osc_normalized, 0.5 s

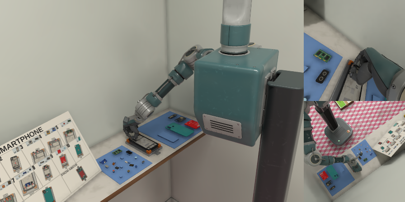R 611 -192 883, 0 0 -100, 98 -18 0, 1, tips 18 34 106, 18 57 108, 6 44 64, -10 41 58, -22 41 52. Base. Camera -190 711 1630, 54 -74 -41, -82 -57 -5

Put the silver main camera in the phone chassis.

[0.013, -0.017, -0.023, 0.001, 0.004, -0.013, 1.00, 0.000, 0.000, 0.000, 0.000, 0.000, 0.000, 0.000, 0.000, 0.000, 0.000, 0.000, 0.000, 0.000, 0.000, 0.000, 0.000, 0.000, 0.000]
